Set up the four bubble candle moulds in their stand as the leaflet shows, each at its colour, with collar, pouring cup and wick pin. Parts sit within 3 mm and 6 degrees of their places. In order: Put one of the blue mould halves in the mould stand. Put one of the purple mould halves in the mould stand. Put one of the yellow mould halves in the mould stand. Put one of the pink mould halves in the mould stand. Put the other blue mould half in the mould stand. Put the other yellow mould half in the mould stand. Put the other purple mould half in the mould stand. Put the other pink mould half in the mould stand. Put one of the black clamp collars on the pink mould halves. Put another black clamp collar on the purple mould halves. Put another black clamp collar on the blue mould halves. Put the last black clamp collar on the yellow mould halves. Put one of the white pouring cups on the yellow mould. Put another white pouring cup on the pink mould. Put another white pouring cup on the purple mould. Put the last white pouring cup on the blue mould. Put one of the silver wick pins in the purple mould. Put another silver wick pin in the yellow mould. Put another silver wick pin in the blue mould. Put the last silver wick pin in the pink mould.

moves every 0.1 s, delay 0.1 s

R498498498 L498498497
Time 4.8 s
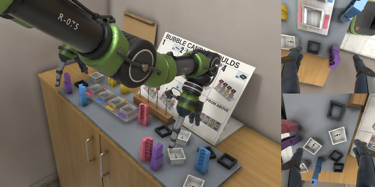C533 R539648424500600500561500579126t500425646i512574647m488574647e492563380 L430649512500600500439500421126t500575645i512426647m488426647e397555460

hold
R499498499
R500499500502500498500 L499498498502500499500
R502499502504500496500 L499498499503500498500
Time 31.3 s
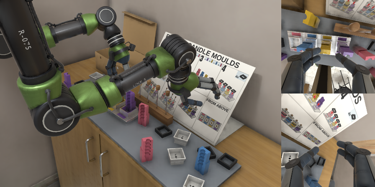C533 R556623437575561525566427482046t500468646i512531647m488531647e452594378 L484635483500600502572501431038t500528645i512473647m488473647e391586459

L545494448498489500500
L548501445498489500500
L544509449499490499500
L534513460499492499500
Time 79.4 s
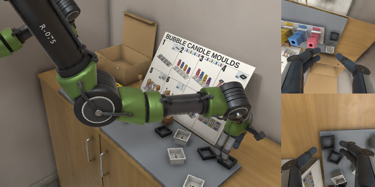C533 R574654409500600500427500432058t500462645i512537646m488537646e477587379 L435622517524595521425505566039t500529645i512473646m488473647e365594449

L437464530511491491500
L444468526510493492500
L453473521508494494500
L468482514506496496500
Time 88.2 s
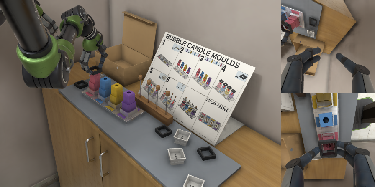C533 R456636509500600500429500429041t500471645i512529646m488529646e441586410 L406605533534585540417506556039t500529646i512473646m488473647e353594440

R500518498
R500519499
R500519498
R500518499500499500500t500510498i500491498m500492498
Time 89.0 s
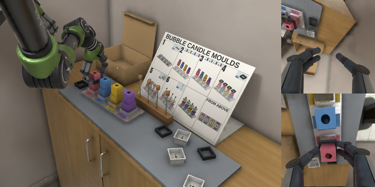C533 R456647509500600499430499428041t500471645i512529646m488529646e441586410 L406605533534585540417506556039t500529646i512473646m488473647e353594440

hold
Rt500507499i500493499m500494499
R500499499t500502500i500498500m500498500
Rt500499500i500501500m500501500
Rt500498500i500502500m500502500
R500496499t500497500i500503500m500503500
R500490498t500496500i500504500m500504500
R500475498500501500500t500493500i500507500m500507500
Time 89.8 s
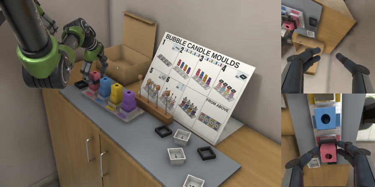C533 R456647509500600499430499428045t500468645i512531647m488531646e441586410 L406605533534585540417506556039t500529646i512473646m488473647e353594440

R501460497500502500500
R507449492500506500500
R516446485500511500500
R530454473500521500500
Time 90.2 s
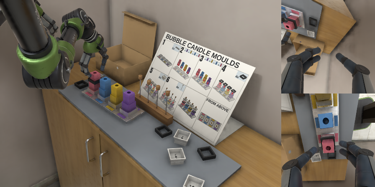C533 R456636508500600500428499430057t500462645i512537647m488537646e441587410 L406605533534585540417506556039t500529646i512473646m488473647e353594440

R542465462500530500500
R552483453500538500500
R557497448500542500500
R560508445500543500500
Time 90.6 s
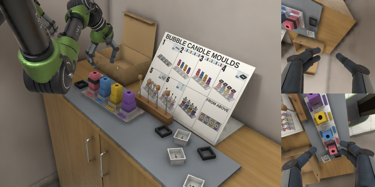C533 R468623498499600501411500454058t500462645i512537647m488537646e444588406 L406605533534585540417506556039t500529646i512473646m488473647e353594440

R561513445500543499500
R561514445501543499500
R561516445502543498500
R560522445503542498500
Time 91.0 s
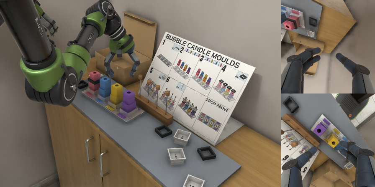C533 R488626479499600502400499503058t500462645i512537647m488537646e447591398 L406605533534585540417506556039t500529646i512473646m488473647e353594440

R560530445503542498500
R560544445501544500500
R559554447498545501500
R552555453496542502500
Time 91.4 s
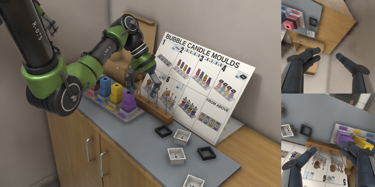C533 R508636461502600505413499550059t500462645i512537647m488537646e451592391 L406605533534585540417506556039t500529646i512473646m488473647e353594440

R543548461496535502500
R529532473497524502500
R517517483498514501500
R507506492
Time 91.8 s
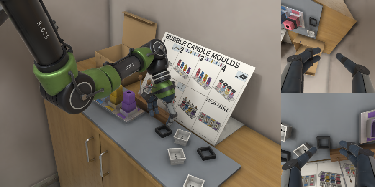C533 R523653447500600501442499582059t500462645i512537647m488537646e458590394 L406605533534585540417506556039t500529646i512473646m488473647e353594440

R502501496500503499500
hold
hold
hold
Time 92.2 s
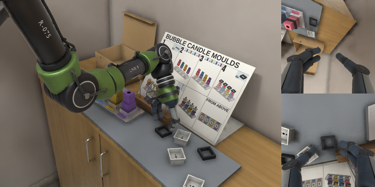C533 R525654445500600500447500585059t500462645i512537647m488537646e460590394 L406605533534585540417506556039t500529646i512473646m488473647e353594440

hold
hold
hold
R500500499
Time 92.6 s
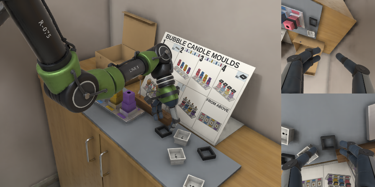C533 R525654445500600500447500585059t500462645i512537647m488537646e460590394 L406605533534585540417506556039t500529646i512473646m488473647e353594440

hold
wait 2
R498501500500499500500
R498503500t500505500i500496500m500497500
R497508500t500502500i500498500m500498500
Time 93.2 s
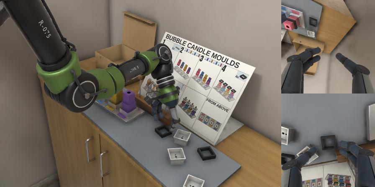C533 R525655445500600500447500585058t500462645i512537647m488537646e460590394 L406605533534585540417506556039t500529646i512473646m488473647e353594440

R498513500t500506499i500495499m500495500
R499517500t500499500i500499500m500499500
R499518499i500501500
R500514499i500502500
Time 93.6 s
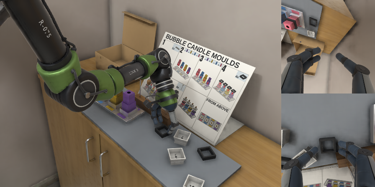C533 R525659445500600500447500585052t500465645i512534646m488534646e460590395 L406605533534585540417506556039t500529646i512473646m488473647e353594440

R500509499500500500500i500501500
hold
hold
hold
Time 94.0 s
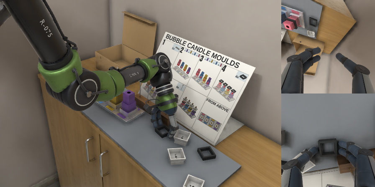C533 R525663445500600500447500584054t500464645i512535646m488535646e460589395 L406605533534585540417506556039t500529646i512473646m488473647e353594440

hold
Rt500505500i500495500m500495500 L501502499499500501500t500508500i500492500m500491500
L505507498497501502500t500510500i500490500m500490500
Rt500505500 L516519496494504505500m500491500
Rt500505500i500495500m500496500 L527532494490506509500
Rt500507498i500495499m500495499 L539546492486509513500
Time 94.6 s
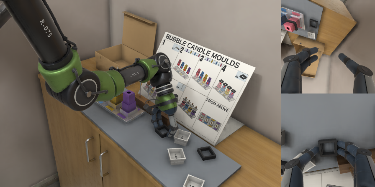C533 R525663445500600500447500584046t500468645i512531646m488531646e460589395 L408607532532587537418506557055t500537646i512465646m488465647e354595441

Rt500516496i500488498m500488498 L547557490482511516500
Rt500522492i500483495m500483495 L551568488481512518500
R499498499t500519494i500484496m500484496 L551576488482512519500
R499493499t500517495 L544578488485510517500
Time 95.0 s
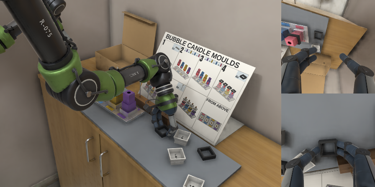C533 R525663445500600500447500584040t500472645i512529646m488529646e460589396 L422626529519597518424503565059t500539646i512463646m488463647e364594451

R497485500500498500500t500515496i500486497m500486497 L535573490488508514500
R493474504500491500500t500514497i500487497 L523553492492506509500
R486465509500481500500t500513497m500487497 L512531495495504504500
R477458516500466500500t500513497i500488497m500488497 L504513497498502501500
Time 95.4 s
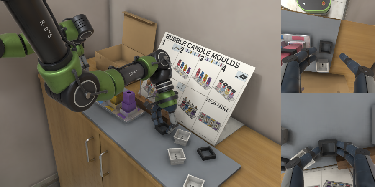C533 R525659446500600500444500583040t500472644i512529646m488529646e459590394 L435651525501600502431499572059t500539646i512463646m488463647e377591459

R468455522500453500500t500513497i500489498m500489498 L500504499
R462453527500444500500t500512497i500490498
R459451530500439500500m500490498
R459452531500436500500t500511498
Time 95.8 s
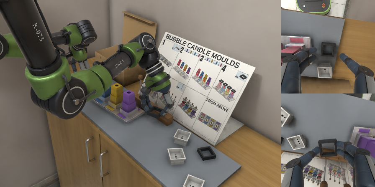C533 R516644453500600500412500548040t500471645i512529646m488529646e452592389 L437654524500600500432500574059t500539646i512463646m488463647e379590460

R459456531500436500500
R460470530500437500500t500510498i500491498
R462485529501441500500m500491498
R468504524501450500500i500492498
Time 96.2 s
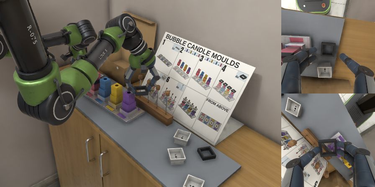C533 R502630464500600499403500476040t500471645i512529646m488529646e447593385 L437654524500600500432500574059t500539646i512463646m488463647e379590460

R475517518501462500500t500509498m500492498
R485521510501477501500
R492517504501488501500
R497510501
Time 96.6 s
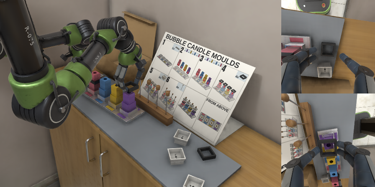C533 R493633471501600499426500432040t500471645i512529646m488529646e445594382 L437654524500600500432500574059t500539646i512463646m488463647e379590460

hold
hold
hold
hold
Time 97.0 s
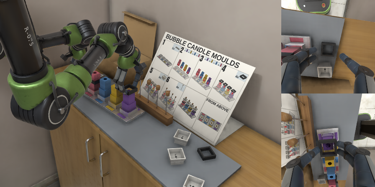C533 R493635472500600500429500430040t500471645i512529646m488529646e445594382 L437654524500600500432500574059t500539646i512463646m488463647e379590460

R499501499500499501500 L499501499500499500500t500498499i500501500m500502500
R500504500500497502500 L499504499t500493499i500505500m500505500
R500509500 L499509499t500497500i500502500m500502500
R500513500 L500514499t500492499i500507499m500506499
R499517499 L500518499t500502500i500499500m500499500
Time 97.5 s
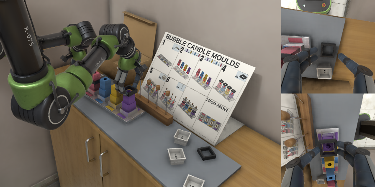C533 R493637472498600500431499428040t500471645i512529646m488529646e445594382 L437656524500600500432500573052t500534645i512466646m488466647e379590460

R499519499 L500518499
R499519499 L499514499
R499518499 L499509499
R499514499 L499505499
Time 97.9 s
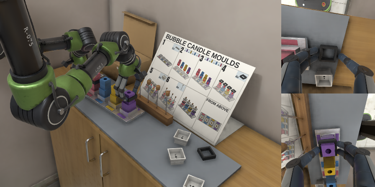C533 R493644472498600500431499428040t500471645i512529646m488529646e445594381 L437662524500600500432500573053t500536645i512465646m488465647e380590461

R499510499 L499502499
hold
hold
hold
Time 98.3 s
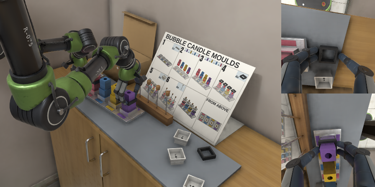C533 R493647472498600500431499428040t500471645i512529646m488529646e444594381 L437663524500600500432500573054t500536645i512465646m488465647e380590461

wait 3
L500499499
hold
hold
Rt500505499i500496499m500496499 Lt500495500i500505500m500505500
R500499499t500499500i500499500m500499500
Rt500498500i500501500m500501500 Lm500505500
R500498499t500497500i500503500m500503500 Lt500496500i500505500m500504500
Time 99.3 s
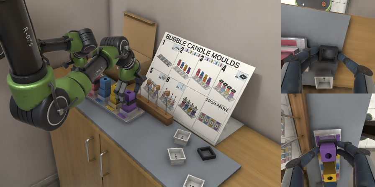C533 R493647472498600500431499428042t500470645i512529646m488529646e444594381 L437663524500600500432500573048t500533645i512468646m488468647e380590461

R499495499t500497500i500504500m500504500 Lt500493499i500505499m500505499
R499489499t500493500i500507500m500507500 Lt500484496i500512497m500512497
R499476499m500506500 Lt500477492i500517495m500518495
R500465497500501500500 L499498499t500481494i500516496m500516496
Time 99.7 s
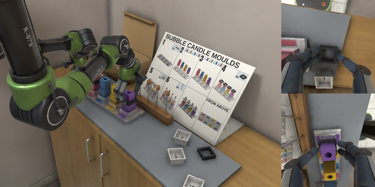C533 R493646472498600500431499428049t500466645i512533646m488533646e444594381 L437663524500600500432500573041t500529645i512471646m488471646e380590461

R503464490500506500500 L499494499
R507472481500514500500 L499486497500501500500t500485496i500514497m500515497
R515488465500526500500i500501500m500501500 L499471492500506500500t500486496m500514497
R523500452499537500500 L500456483500513500500t500487497i500513497
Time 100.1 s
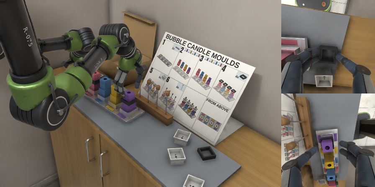C533 R494635469498600500427499432058t500462645i512537646m488537646e444594380 L437661524500600500432500573040t500528644i512471646m488471646e380590461

R532509441499547500500 L502447469500525500500m500513497
R540513437499553499500 L505446456500537500500t500487497i500512497m500512497
R548515439499556499500 L512448449500549500500t500488497
R554516442499557499500 L522450449500557500500i500511498m500511498
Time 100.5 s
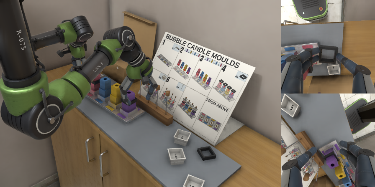C533 R503637452498600501403498475058t500462645i512537646m488537646e442595374 L437646516500600500452500587040t500529645i512471646m488471646e373593454

R560516449499557499500 L536454456500561500500i500510498
R564516454498557499500 L547461465500562501500
R569515459498555499500 L556476477500559500500
R571514464498554499500 L559493486500553500500t500489498m500510498
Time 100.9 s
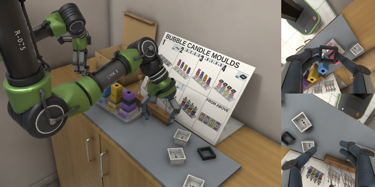C533 R521642433499600502408498540058t500462645i512537646m488537646e446594378 L447630500499600500517500599040t500529645i512471646m488471647e368594449

R572513469498551499500 L551511493499542499500
R569514475498547499500 L540522497499531499500t500490498
R559518480499539499500 L524522500500518499500i500509498
R546521486499530499500 L512517500500509499500m500509498
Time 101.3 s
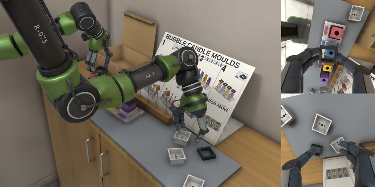C533 R545648422499600501447499585058t500462645i512537646m488537646e464590388 L465631496498600500565501576040t500529645i512471646m488471647e375592451

R529517491499519500500 Lt500490498i500508498
R516510495499511499500 Lt500491498
R506504498500505499500 Lm500508498
L498500500500500499500
